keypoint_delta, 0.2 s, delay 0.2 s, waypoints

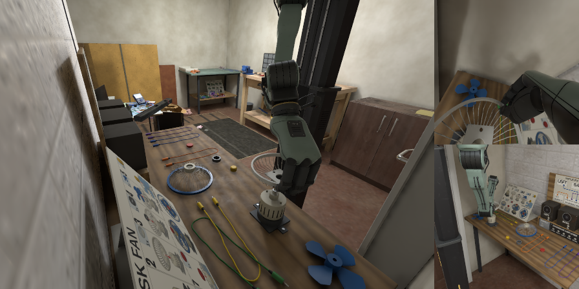R 190 299 375, 0 100 0, 11 0 -99, 0, tips 20 48 148, 27 66 150, 5 63 150, -16 60 146. Camera 1301, 1 46 89, 100 -3 0

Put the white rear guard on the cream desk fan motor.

R498547493494499510496501511t501535482i500478489m501489495r500500500
